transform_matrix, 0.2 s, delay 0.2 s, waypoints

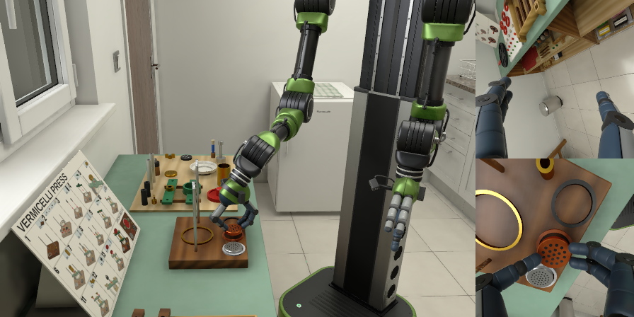R 604 -44 53, 2 -1 -100, -98 21 -2, 36, tips 0 -27 129, 12 27 131, -12 27 131. L 473 365 168, 67 24 -70, -66 -24 -71, 126, tips 0 75 145, 12 -74 147, -12 -74 147. Base. Camera 1292 731 683, -62 -69 -37, -74 67 1
right matrix: -0.210 -0.978 0.023 0.604 -0.978 0.210 -0.006 -0.044 0.001 -0.024 -1.000 0.053; gripper: 0.036; thumb: 0.000 -0.027 0.129; index: 0.012 0.027 0.131; middle: -0.012 0.027 0.131
left matrix: 0.339 -0.661 0.670 0.473 -0.941 -0.236 0.243 0.365 -0.002 -0.713 -0.702 0.168; gripper: 0.126; thumb: 0.000 0.075 0.145; index: 0.012 -0.074 0.147; middle: -0.012 -0.074 0.147
base: 0.000 0.000 0.000

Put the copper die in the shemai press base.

right matrix: -0.210 -0.977 0.023 0.604 -0.978 0.210 -0.006 -0.044 0.001 -0.024 -1.000 0.047; gripper: 0.022; thumb: 0.000 -0.013 0.122; index: 0.012 0.015 0.126; middle: -0.012 0.015 0.126
left matrix: 0.339 -0.660 0.670 0.473 -0.941 -0.236 0.244 0.365 -0.003 -0.713 -0.701 0.168
base: 0.000 0.000 0.001
